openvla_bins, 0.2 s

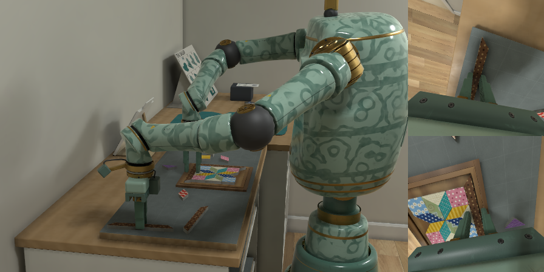R -36 98 1691, -1 96 27, -98 -6 17, 24. L -151 206 1328, -1 96 27, 11 -27 96, 16. Base. Camera 594, 1 -96 -27

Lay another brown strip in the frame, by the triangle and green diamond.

128 128 128 128 128 128 73 128 128 128 128 128 128 29 128 128 128
